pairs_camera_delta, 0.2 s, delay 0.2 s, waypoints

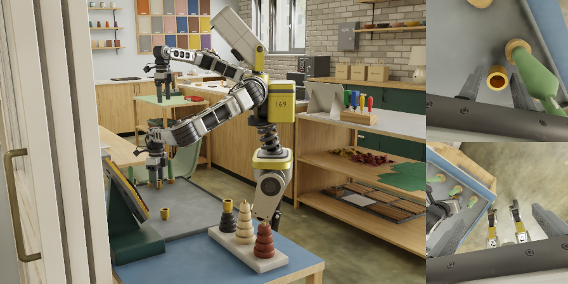R -224 -199 1897, 3 97 23, 19 -23 95, 110. L -232 172 1755, 3 97 23, 31 -23 92, 45. Base. Camera 1417, -3 -97 -23

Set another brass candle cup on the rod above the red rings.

R: position x=+0 y=+0 z=+0 | L: position x=+0 y=-1 z=+0 rotation rx=+0.0 ry=+0.0 rz=+0.1 grip=-22 | base forward=+0 left=+0 turn_left=+0.0
